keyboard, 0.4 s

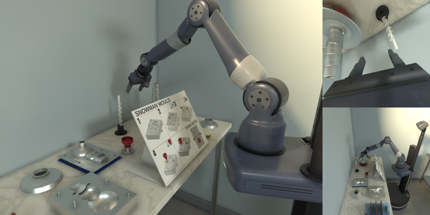R -149 248 1136, -41 77 50, -77 0 -63, 70. Base. Camera 504, 0 29 96, 100 0 0

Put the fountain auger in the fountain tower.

> a45 r1 s26 k3 q9 l3
